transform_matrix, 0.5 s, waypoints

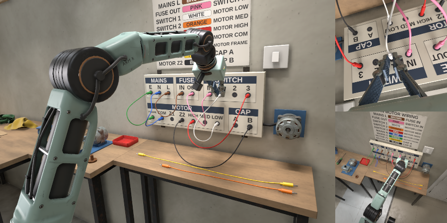R 719 -107 281, 77 2 -64, -2 100 0, 11. Base. Camera -86 -352 412, 83 50 -23, 50 -86 -6
matrix: -0.636 -0.019 0.771 0.719 -0.010 1.000 0.016 -0.107 -0.771 0.003 -0.636 0.281; gripper: 0.011
base: 0.000 0.000 0.000

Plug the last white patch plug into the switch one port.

matrix: -0.619 -0.019 0.785 0.743 -0.011 1.000 0.015 -0.106 -0.785 0.000 -0.619 0.281; gripper: 0.000
